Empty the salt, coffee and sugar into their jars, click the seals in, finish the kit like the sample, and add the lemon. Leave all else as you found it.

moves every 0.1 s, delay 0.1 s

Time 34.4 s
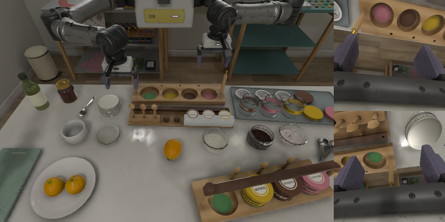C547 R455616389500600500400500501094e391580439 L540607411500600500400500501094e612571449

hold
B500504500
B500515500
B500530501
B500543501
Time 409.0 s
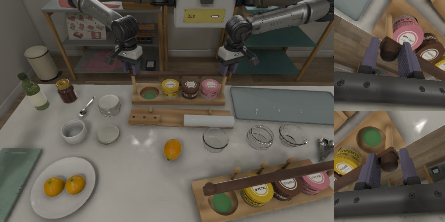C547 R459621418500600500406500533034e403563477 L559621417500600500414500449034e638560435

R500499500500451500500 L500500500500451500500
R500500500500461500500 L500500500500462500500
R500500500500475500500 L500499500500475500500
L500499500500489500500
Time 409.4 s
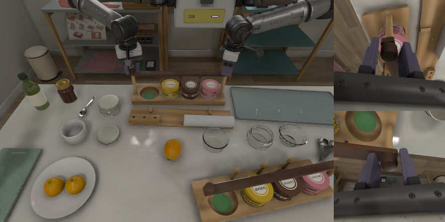C547 R459621419500600500407500463034e403564477 L559621417500600500468500405034e637558435

R500500500500498500500 L500500500
hold
R500500500500500500485 L500500500500500500485
R500500500
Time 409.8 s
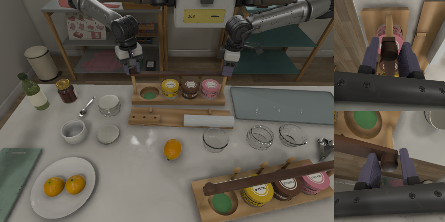C547 R459621419500600500411500454034e403564477 L559621417500600500478500403034e637558435

hold
hold
hold
hold
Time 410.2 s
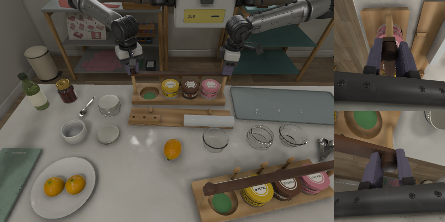C547 R459621419500600500411500454025e403564477 L559621417500600500478500402025e637558435

R500500500500512500500e501496499 L500500500500513500500e501498501
R500500500500534500490 L500500500500535500500
R500500500500550500500 L500500500500550500490
R500500500500555500500e501498500 L500500500500555500500e502504499
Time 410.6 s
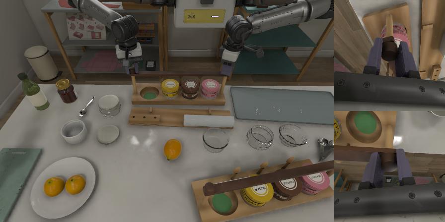C547 R459621419500600500401500486025e403563477 L559621417500600500447500415025e637558435

R500500500500556500500 L500500500500556500500
R500500500500556500500 L500500500500555500500
R500500500500556500500e500499500 L500500500500555500500
R500500500500555500500 L500500499500555500500
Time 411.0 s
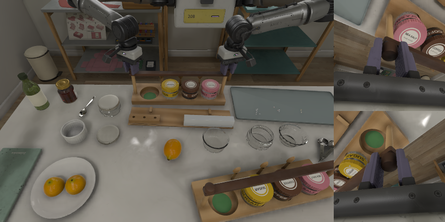C547 R459621419500600500423500564024e403563477 L559621417500600500402500482025e638560435

R500500500500555500500e501496500 L500500499500556500500e502502500
R500500500500556500500 L500500500500556501500
R500500500500556500500 L500500500500556501500
R500500500500556500500e500499500 L500500500500556500500
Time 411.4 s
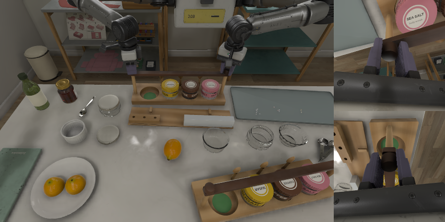C547 R459621419500600500495500600024e404562477 L559621417500600500420500561025e638562435

R500500500500556500500 L499500500500556500500
R500500500500555500500e501496500 L499500500500555500500e501501500
R500500500500555500500 L499500500500555500500
R500500500499555500500 L499500500500555500500
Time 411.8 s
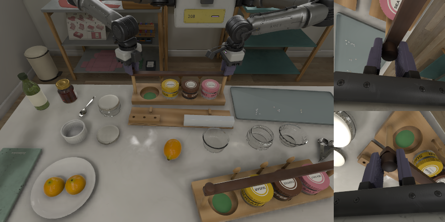C547 R459621419500600500570500571024e404561477 L559621417500600500491500600025e638564434

R500500500500544500500 L499500500500544500500
R500500500500522500500 L499500500500522500500
hold
hold
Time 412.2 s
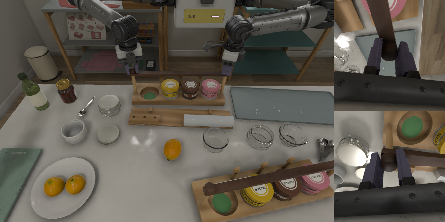C547 R459621419500600500596500528024e404561477 L559621417500600500540500591025e638566434

hold
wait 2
R500500500500504500500 L499500500500503501500
R500500500500523500500e501495500 L499500500500522501500e500499500
R500500500500543501500 L499500500500543500500
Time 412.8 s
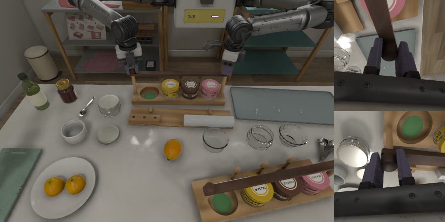C547 R459621419500600500598500522024e404561477 L559621417500600500546500589025e639566434

R500500500500553501500 L499500500500553500500
R500499500500556500500 L499500500500556501500e501503500
R500499500500556500500 L500500500500556501500
R500499500500555500500e501495500 L500500500500555500500
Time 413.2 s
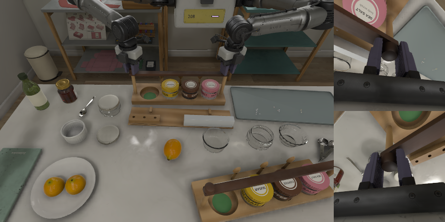C547 R459621419500600500584500446024e404560477 L559621417500600500595500530025e639567434

R500499500500555500500 L500500500500555500500
R500499500500556500500 L500500500500556501500e500502500
R500499500500556500500 L500500500500556501500
R500499500500553500500e501496500 L500500500500554500500
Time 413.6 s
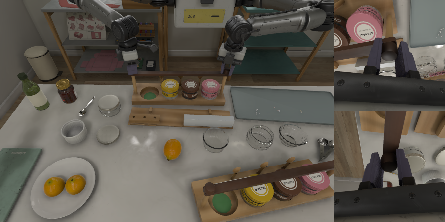C547 R459621419500600500518500402024e404559477 L559621417500600500587500450025e639569434

R500499500500544500500 L500500500500544500500
R500499500500532500510 L500500500500532500510
R500499500500517500500 L500500500500517500500
R500499500500506501500
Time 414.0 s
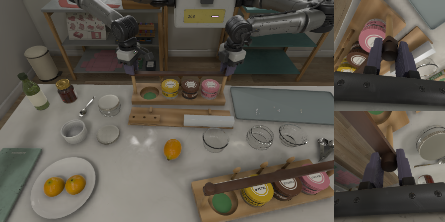C547 R459621419500600500461500408024e404558477 L559621417500600500544500410025e639570434

hold
L500500500500500501500
hold
R500500500500496499500 L500499500500497500500
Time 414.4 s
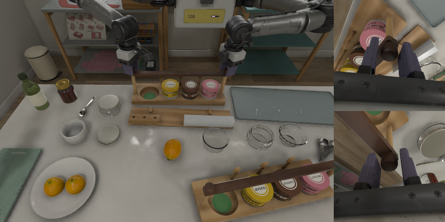C547 R459621419499600500458500409034e405558477 L559621417499600500543500410035e639570434

R500500500500478499500 L500499500500478499500e499494500
R500500500500458500500 L500500500500458500500
R500500500500449500500e500500500 L500500500500449500500
R500501500500448500500 L500500500500448500500
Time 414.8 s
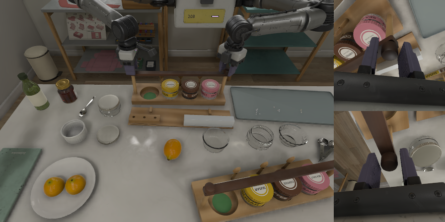C547 R459621419500600500499500400034e404559477 L559621417500600500576500435035e639569434

R499500500500448500500 L500500500500448500500
R500500500500447500500 L500501500500447500500e498495500
R500500500500447500500 L500500500500447500500
R500500500500447500500e500500500 L500499500500448500500
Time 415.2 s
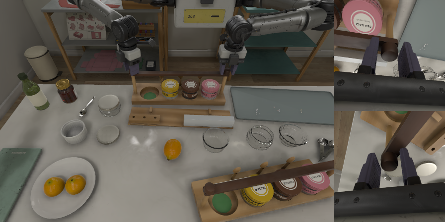C547 R459621419500600500570500429034e404560477 L559621417500600500600500508035e639568434

R500500500500448500500 L500500500501448500500
R500500500500448500500 L500500500500447500500
R500500500500448500500e500501500 L500500500500447500500e499496500
R500500500500447500500 L500500500500448500500
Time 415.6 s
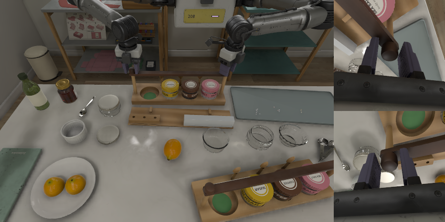C547 R459621419500600500600500499034e404561477 L559621417500600500565501576035e639567434

R500500500500447500500 L500500500500447500500
R500500500500449500500e500501500 L500500500500449500500e498496500
R500500500500458500500 L500500500501458500500
R500500500500469500500 L500500500501469500500
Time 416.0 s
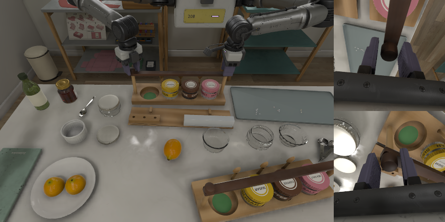C547 R459621419500600500573500568034e404561477 L559621417500600500495500600035e639565434

R500500500500483500500 L500500500500483500500
R500500500500494500500 L500500500500494500500
hold
R500500500500500500484 L500500500500500500484
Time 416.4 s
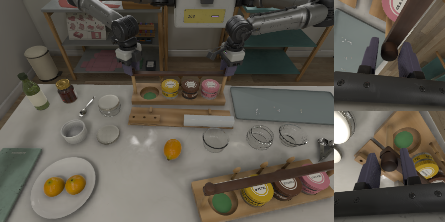C547 R459621419500600500556500583034e404561477 L559621417500600500473500596035e638565434

hold
hold
hold
hold
hold
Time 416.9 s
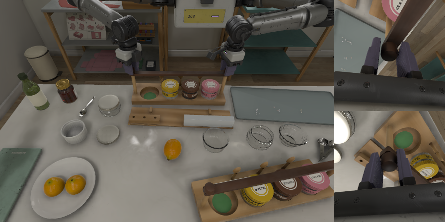C547 R459621419500600500556500583025e404561477 L559621417500600500473500596026e638565434

R500500500500504500500 L500500500500504500500
R500500500500522500490 L500500500500522500500
R500500500500542500500e501497500 L500500500500542500490e501499500
R500500500500551500500 L500500500500551500500
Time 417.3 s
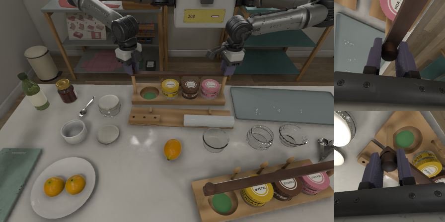C547 R459621419500600500567500574025e404562477 L559621417500600500487500599025e639565434

R500500500500552500500 L500500500500552500500
R500500500500553500500e500496501 L500500500500552500500
R500500500500553500500 L500500500500553500500
R500500500500553500500 L500500500500553500500e501502500
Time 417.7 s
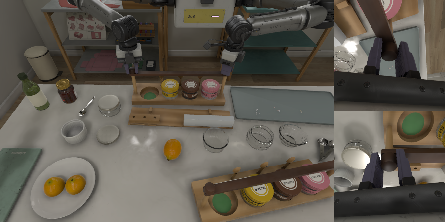C547 R459621419500600500600500506025e404560477 L559621417500600500559500580025e639566434

R500500500500553500500 L500500500500553500500
R500500500500552500500 L500500499500553500500
R500500500499552500500e500497500 L500500499500552501500e500502501
R500499500499553500500 L500500499500552501500
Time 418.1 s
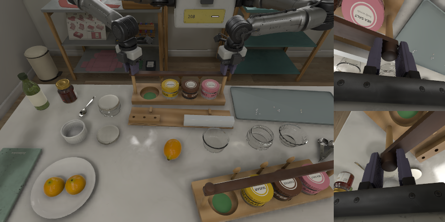C547 R459621419500600500575500434025e404560477 L559621417500600500599500514025e639568434

R500499500500553500500 L500500500499553500500
R500500500500553500500e501496500 L500500500499553500500
R500500500500551500500 L500500500500551500500e500501500
R500500500500543500500 L500500500501543500500
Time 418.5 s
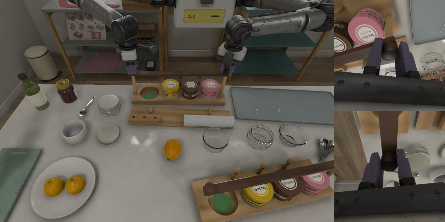C547 R459621419500600500506500400025e404559477 L559621417500600499580500440025e639569434

R500500500500532500500 L500500500500532500500
R500500500500518500500 L500500500500518500500
hold
hold
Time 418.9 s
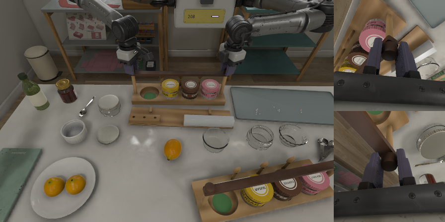C547 R459621419500600500460500409025e405558477 L559621417500600500544500410025e639570434

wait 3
R500500500500500500513 L500500500500501500513
hold
L500500500500500500500
hold
